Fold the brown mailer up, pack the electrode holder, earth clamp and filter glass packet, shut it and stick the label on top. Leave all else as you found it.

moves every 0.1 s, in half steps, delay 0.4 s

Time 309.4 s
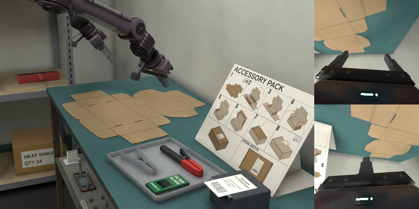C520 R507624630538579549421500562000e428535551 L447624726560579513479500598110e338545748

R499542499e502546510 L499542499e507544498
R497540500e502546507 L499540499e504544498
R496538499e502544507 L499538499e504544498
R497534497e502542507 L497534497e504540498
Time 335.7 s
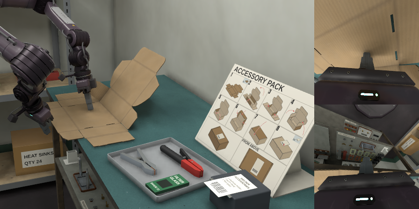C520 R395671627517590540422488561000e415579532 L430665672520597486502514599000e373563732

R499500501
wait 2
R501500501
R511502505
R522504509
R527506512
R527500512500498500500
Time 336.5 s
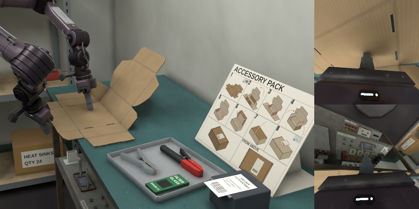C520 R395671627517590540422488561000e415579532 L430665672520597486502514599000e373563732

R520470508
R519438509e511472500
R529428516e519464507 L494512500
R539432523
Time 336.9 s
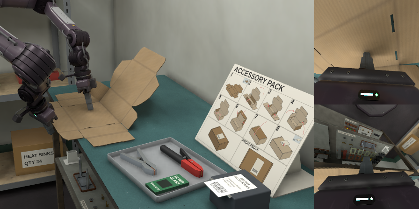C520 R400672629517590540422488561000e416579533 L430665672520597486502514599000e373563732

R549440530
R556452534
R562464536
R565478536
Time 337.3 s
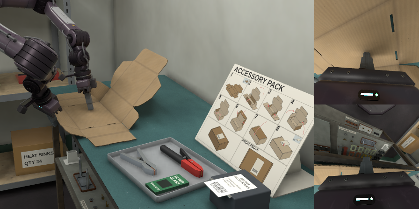C520 R404662630516590540421488561000e418574533 L430665672520597486502514599000e373563732

R566498538e514492529
R560512535e512496531
R539510523e506502520
R512498508
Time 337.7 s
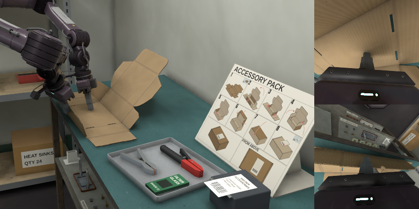C520 R415652636516590540421488561000e421569537 L430665672520597486502514599000e373563732

R478484491
R454476479
R443488473
R440504474
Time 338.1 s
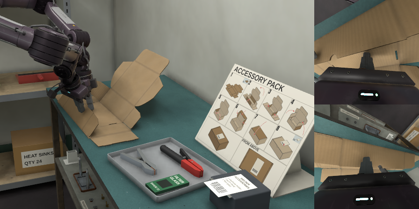C520 R427654642516590540421487561000e424569542 L431665672521597485502514599000e373563732

R456510480
R473510488e497502494
R480510492
R483510492
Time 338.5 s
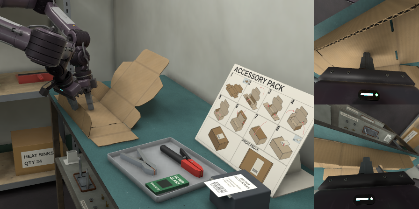C520 R419651638517590540421488561000e422568538 L431665672521597485502514599000e373563732

R483512492
R484512488501502501500
R496512463510506515500
R509514437519508526500
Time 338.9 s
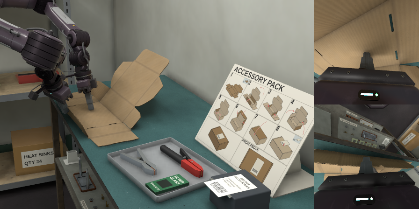C520 R412653635517590540421488561000e421570536 L431665672521597485502514599000e373563732

R519512424524510530500
R522512427524512530500
R529512434521510528500
R534514441518508525500
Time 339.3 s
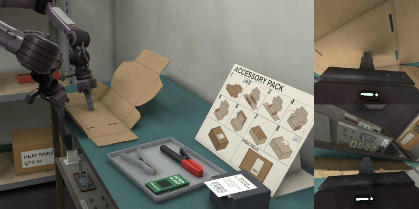C520 R410656630513590543424482562000e417571529 L431665672521597485503515599000e373563732

R539514446516508521500
R537514452513506518500e490490490
R522508471509504511500
hold
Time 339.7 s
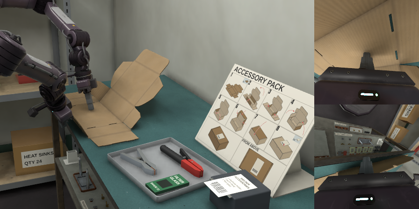C520 R415659614498582557436455562000e401565510 L431665672521597486502514599000e372563732

hold
hold
hold
hold
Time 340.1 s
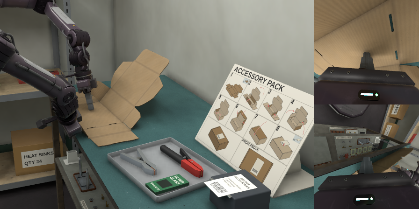C520 R422662604491575566445441559000e397563507 L431665672521597486502514599000e373563732

R497500503
hold
hold
hold
R538498506499496501500
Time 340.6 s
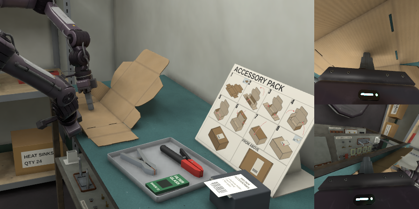C520 R422662604491575566445441559000e397563507 L431665672521597486502514599000e373563732

R577496515499492501500
R583480534
R567468552
R542466569
R519472581e542504548
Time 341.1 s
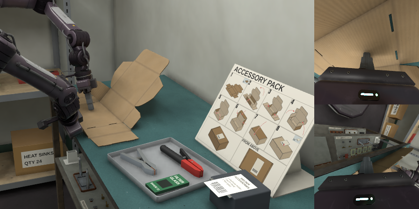C520 R425662604490575565445441559000e399564508 L431665672521597486502514599000e373563732

R490482587e535504544
R464494582
R438508566
R436516544
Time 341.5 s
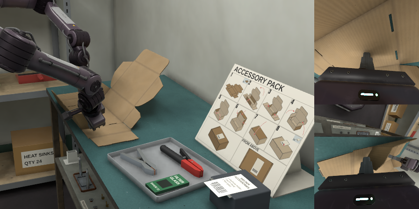C520 R440657615487575565444441558000e409566517 L431665672520597486502514599000e373563732

R495518517503500500500
R563516494504500501500
R587510466509502505500
R582502442512502508500e500494497
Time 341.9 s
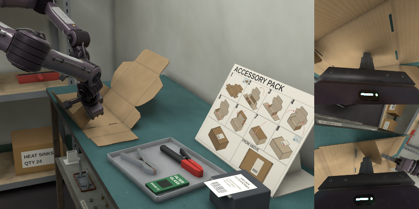C520 R436655631488575565444441558000e415568525 L430665672520597486502514599000e373563732

R577500433513502510500e501492499
R580498438514502511500
R585500451514502511500
R590502466512502508500
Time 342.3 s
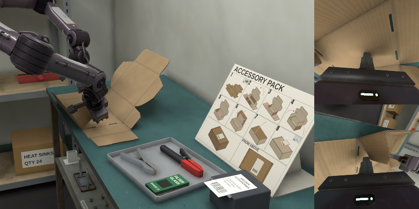C520 R442659631487573568445438556000e416571528 L430665672521597485503514599000e373563732

R590504497506502505500
R590504527503502503500
R576504539
R559502536e519518606
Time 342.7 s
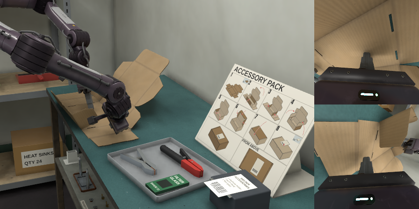C520 R461659617482563575451428549000e417571530 L430665672521597486502514599000e372563732

R552502532e505526606
R528502546
R495504567
R465506544
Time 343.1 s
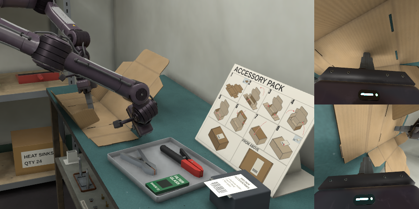C520 R480661620481560578454424547000e424575551 L430665672520597486502514599000e372563732

R442504498
R434492471496500496500e493482397
R431474474490498490500e486482399
R432458485484496488500e480476410
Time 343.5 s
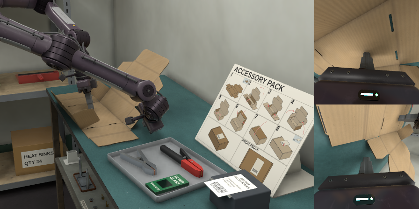C520 R487662631481560578454425547000e425579568 L430665672521597486502514599000e372563732

R428456509481496488500
R428462536481496488500
R435476560487496490500
R451494575493498496500
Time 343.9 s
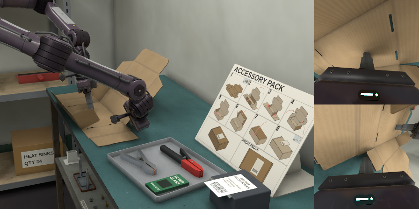C520 R474660628483564575451428550000e423574546 L430665672521597486502514599000e372563732

R474514583
R488528580499498499500
R472526548484490491500e517498557
R447518513470484483500e517476538 L489508503499498501500
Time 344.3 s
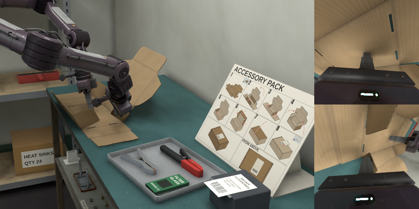C520 R460652635488574566444440557000e421570537 L430665672521597486502514599000e372563732

R442512498464480477500 L476488516491494497500
R443512496462480476500 L459468535483490495500e432482552
R452510501461480477500 L449466554474486489500
R466512504463480478500 L438478566467482485500
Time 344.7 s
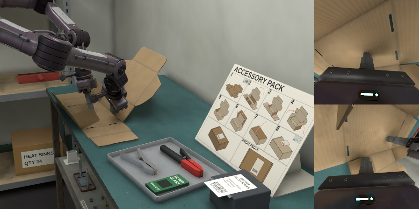C520 R454657650488579560440446559000e425573549 L430665672520597485502514599000e372563732

R483526503477488487500 L431488570466480484500
R493538499 L430492569468482484500
R500526494 L427496560474486487500
R500512494 L422500553477488489500
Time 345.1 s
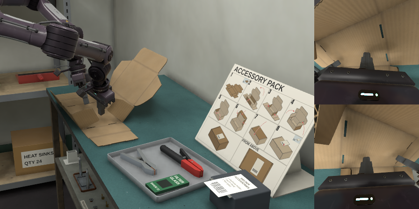C520 R443660650496594534424475560000e428567559 L423660679526594476496526597000e358560742

R500512494500500500500 L416506542480490492500
L410510525486492495500
L408510493493494496500
L417508460
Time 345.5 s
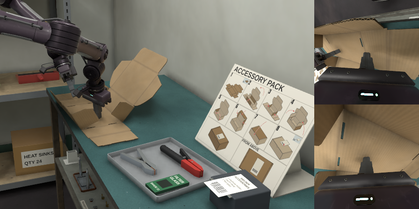C520 R440665651500597525420486558000e428568566 L408658695540582459488549586000e324558751

L458508436
L499510431
L511506456
L504500484
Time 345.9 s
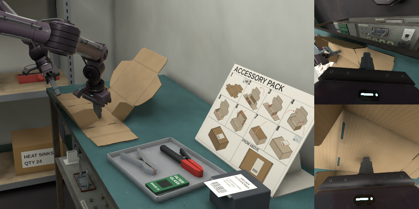C520 R440665651501597525420486558000e428568566 L388660700547575453485559579000e304554748

hold
hold
hold
hold
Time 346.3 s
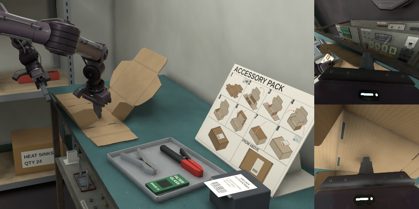C520 R440665651500597525420485558000e428568566 L384662688547575453485559580000e306555749

L501500499
L501502499
hold
hold
hold
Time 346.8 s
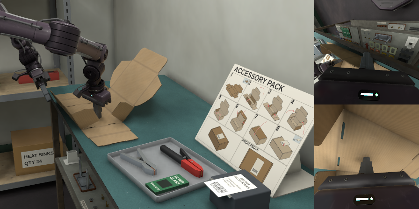C520 R440665651500597525420486558000e428568566 L383662688547575453485559579000e306555749

L527494518
L558488535500502500500
L576478527
L580472509
L577472485e558508508
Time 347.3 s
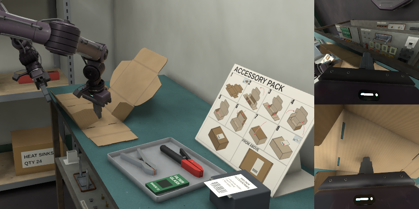C520 R440665651500597525420486558000e428568566 L383662688547575453485559579000e306556749

L570478461e569510505
L555488442e567514502
L536500427e568518498
L513508419
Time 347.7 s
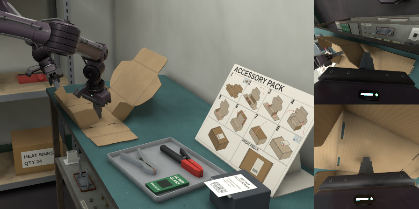C520 R440665651500597525420486558000e428568566 L398658693546575453486559579000e313557750

R498504493 L499514428
R496464493e504476490 L512516484
R494420489e508454483 L531512546
R502400474 L519506576
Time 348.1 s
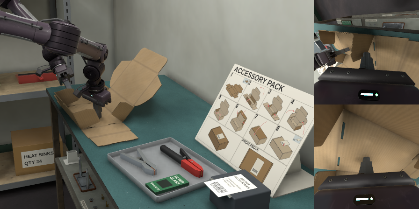C520 R440665651500597525420486558000e428568566 L411656681546575453486559580000e328560750

R513406452 L498500584501500501500
R525424430 L484496584507498507500
R536444415497504500500 L476494581513494512500
R544472407493514499500e490476447 L471494574520492519500
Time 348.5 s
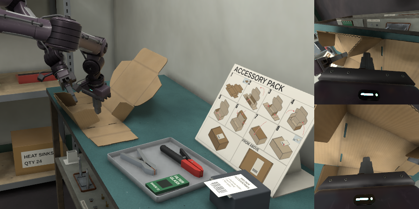C520 R440657650500597524420486558000e429563564 L415659678546575453485559580000e334563750

R545500405487522499500e487484458 L471494566526492522500e494492500
R545520408484526496500e491496472 L471496560530490526500e509484503
R544530412483530495500 L469496556532490530500
R541536415480532495500 L470494552535490530500
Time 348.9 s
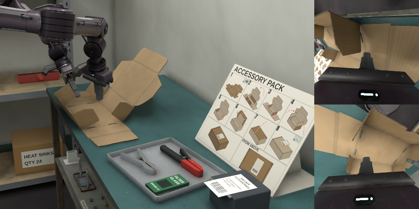C520 R445640636501597524421487559000e428555549 L412659697543580458481554582000e326559751

R540540414480532495500 L472496550533488529500
R539544418483530495500 L472498550533490529500
R536550424487526496500 L472502550532490527500
R529562437491514497500e500516503 L473518549525492520500
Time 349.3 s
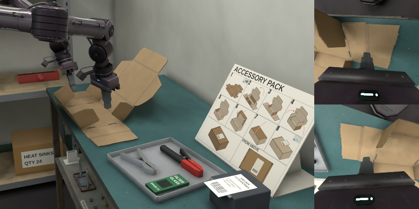C520 R456643616507599512434496575000e425553541 L406658711529593479467530589000e325555751

R521566454496504499500e500520506 L474532542516496515500
R511538477 L481524526509498508500
R501510493
L497500500
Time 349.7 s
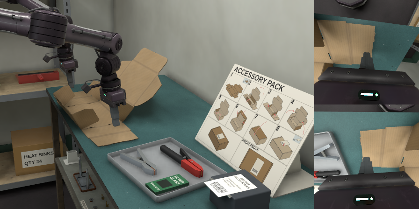C520 R463651600511599498450507587000e425557539 L401657722512599502457503590000e335555750

hold
hold
R499500499
hold
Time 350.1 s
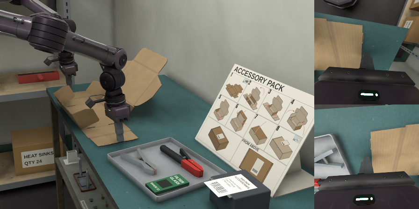C520 R468662592511599495454510588000e424559539 L397662729502599512455490589000e338556750

R498500496 L497498497
hold
hold
hold
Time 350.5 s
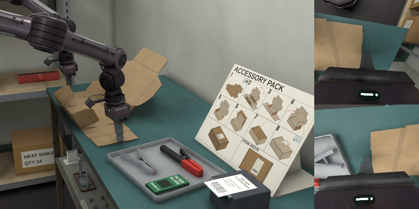C520 R468662592511599495454510588000e424559539 L397662729502599512455490589000e338556750

R501514499 L497516497
R503528497 L497530497500498500500
R500522497 L497520497
R499506501 L500504497
R495504509 L502506489
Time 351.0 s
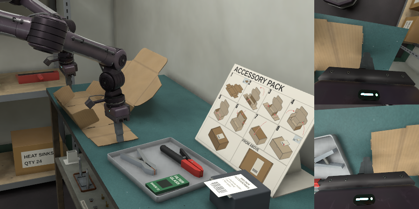C520 R468662591511599495454510588000e424559539 L397662729502599512455490589000e338556750

R491504516 L507506481e524498495
R491504516 L508506480
R495502509 L507502484
R495488506503500500500 L505488486497502497500
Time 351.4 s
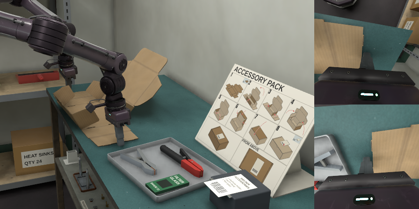C520 R468666591511599495454510588000e424561540 L396666729502599513454490588000e339557749

R496470504504500498500 L504472490498500496500
R495458506 L504458490
R490452510504498498500 L501452487498500496500
R486438517504498498500 L508438480498502496500
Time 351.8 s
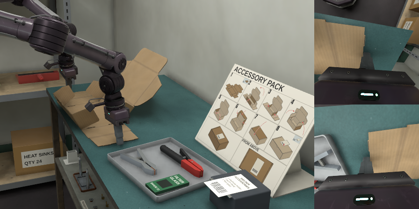C520 R467666593512599494454511588000e425561542 L397666728502599513454489588000e342556749

R482424527506500497500 L513424471498502493500
R478422537507500498500e503464500 L519420463498500493500
R474426545506500500500e506468511 L523426455500500494500e525474494
R470434552504498498500e509466522 L529434445500500494500e542472490
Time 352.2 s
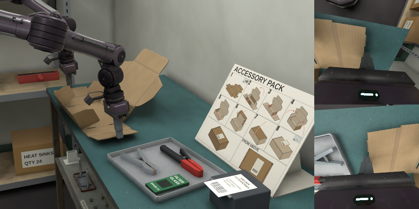C520 R467658593513599495454510588000e424558538 L398658726504599513454490588000e339554750

R466442559506498497500e511458529 L532440440498500496500e552466486
R464450565506500497500e511452541 L535450434500500494500e564456478
R461460571504500498500e513464548 L536460430500500494500e566452474
R460470572504500498500e513482551 L536470427500500494500e570462467
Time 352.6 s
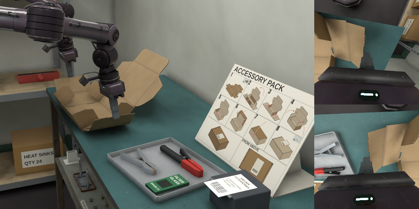C520 R463642601515599499454508588000e424551538 L401642719508599513454492588000e339550750

R464480559504500498500e511492544 L529480437e560476468
R494498500 L498498496e506498497
R529516437499500501500 L465516560500500503500e441514530
R543534411494500503500 L450534585499500504500e425526533
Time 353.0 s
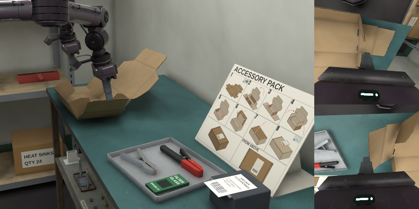C520 R456631615517599502454506588000e426542545 L409631705511599513454494588000e352541745

R543546414494500503500 L452546584500500506500e430528528
R543560419494500503500 L456560579500500506500e440530520
R537558428496496504500 L461562571499500504540e448528514
R524508454497472503500 L470538552493498493540
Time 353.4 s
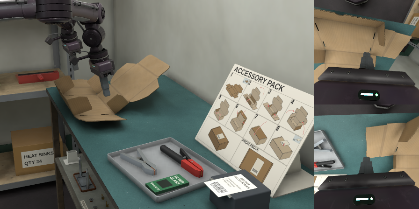C520 R454630619517598503454505589000e426542545 L411630701512598513454494588000e352539744

R509452481496446502540 L481512535484498479540
R493438504496434502540 L485500525481496474540
R484450520494432503540 L489500523481496474540
R481470537494434503540 L499500518481496474539
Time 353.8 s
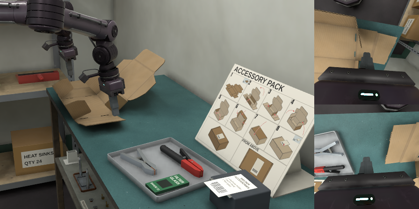C520 R464643598514599499452508588000e424546538 L400644722508599512454493588000e338546750

R480484550494434503540e514480541 L505502518481496474500
R475492556495434506540e516480550 L506504517481496474500
R472496559496434504540e516486553 L505504515481496474500
R469504565496434504540 L503504514481496474500
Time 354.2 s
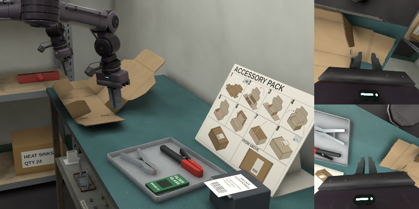C520 R464633598512599502418509556018e422541535 L397645728524597499452513587035e314551751

R471512569496434504532 L505502513481496474500
R471518572496434504500 L506502514481496474500
R474518569496438502500 L505502515482498475500e493496499
R483510542499462501500 L502502507490498485500e503492503
